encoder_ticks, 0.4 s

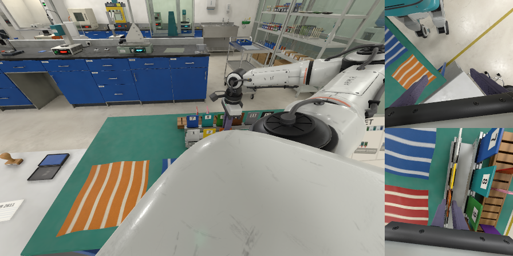R joints 71 121 -89 112 -87 72 -42, 194 -582 95, 0 0 -100, 54 -84 0, 18. L joints 128 40 -101 103 -59 97 -118, 406 173 338, 0 0 -100, 0 100 0, 128. Torso joints 393. Base. Head -62 42. Camera 109 -74 549, 35 -66 -67, -88 -47 0
2853,3425,1036,3327,1063,2867,1575,18,3501,2504,900,3215,1375,3156,704,128,393,0,0,2048,1342,2525

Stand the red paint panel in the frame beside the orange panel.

2849,3451,1145,3333,1111,2964,1565,18,3501,2504,900,3215,1375,3156,704,128,393,0,0,2048,1343,2525
